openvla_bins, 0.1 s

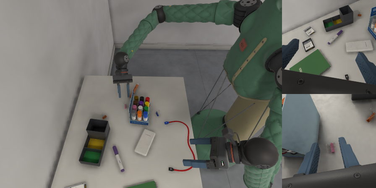R -98 8 1057, 7 99 11, -100 7 -5, 38. L 174 202 636, -87 13 48, 41 -35 84, 110. Base. Camera 917, 0 -63 -78

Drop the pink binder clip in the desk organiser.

128 129 128 128 128 128 87 128 128 128 128 128 128 255 128 128 128
